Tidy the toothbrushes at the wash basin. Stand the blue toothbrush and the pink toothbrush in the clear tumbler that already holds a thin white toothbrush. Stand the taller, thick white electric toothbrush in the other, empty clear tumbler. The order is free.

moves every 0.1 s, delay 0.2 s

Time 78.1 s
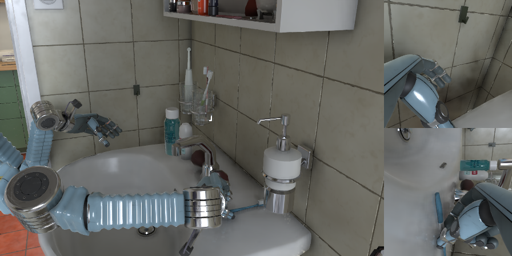C520 R522616427570566526465500594001t517571628i516609628m506569582r491563572l480561563e434580382 L433607526572569490493494400108t516477626i525345627m507345627r489344622l472344603e361637509

Rt499498501
hold
Rt498499500
hold
Rt499502499i500499500
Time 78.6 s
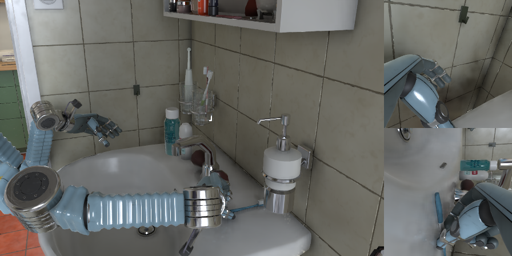C520 R522616427570567526465500594002t517570629i516609628m506569582r491563572l480561563e434580382 L433607526572569490493494400108t516477626i525345627m507345627r489344622l472344603e361637510

Rt500507498i500495500
Rt500504498
Ri500495500
Ri500495500
hold
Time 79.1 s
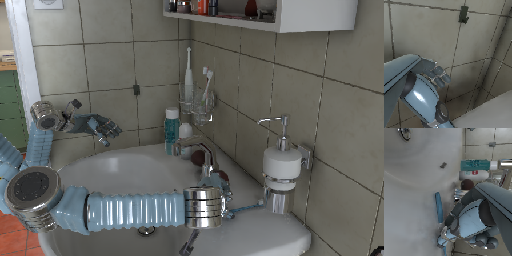C520 R522616427570567526465500594000t517572627i516607628m507570582r491563572l480561563e434580382 L433607526572569490493494400108t516477626i525345627m507345627r489344622l472344603e361637510

Ri501495500
Rt499508499i501495500
Ri500495500
Rt498504500i500495500
Rt498501500i500494500
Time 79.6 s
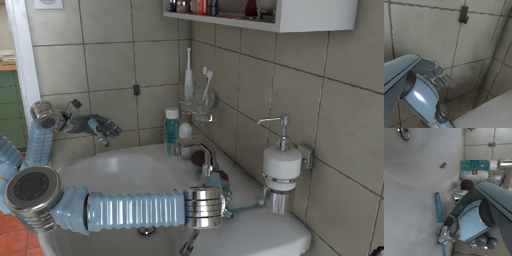C520 R522616427570567526465500594000t518577627i517603628m506569582r491563572l480561563e434580382 L433607526572569490493494400108t516477626i525345627m507345627r489344622l472344603e361637510

Rt499503499i500498499
Rt499506498i500497498m501498498r500500498l501500498
Rt499508497i501495498m501499496r500499496l501500496
Rt499508497i501494498
Ri501494499m500499496r500500496l501500497
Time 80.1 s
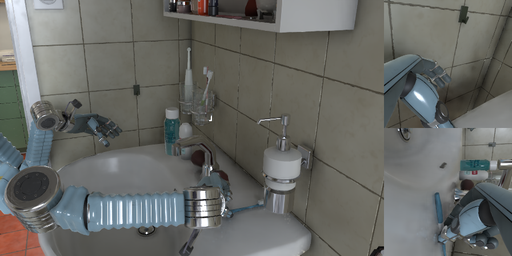C520 R522616427570567526465500594000t518579627i517601627m507571581r491563570l480561562e434580382 L433607526572569490493494400108t516477626i525345627m507345627r489344622l472344603e361637509

Rm500499496r500500496l501500497
Rr499500496l500500497
Rr499500496l500500497
Rm500499496r499500496l500500497
hold
